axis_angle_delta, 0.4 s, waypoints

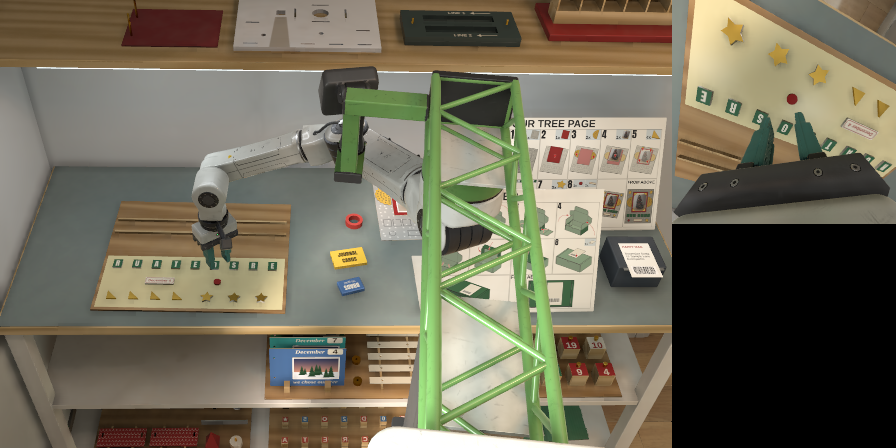R 577 507 866, 0 0 -100, -66 75 0, 31. Base. Camera -676 144 2225, 72 5 -69, 10 -99 3

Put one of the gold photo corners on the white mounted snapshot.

position: 0.0 0.0 0.0
base: -1.4 4.1 -0.1
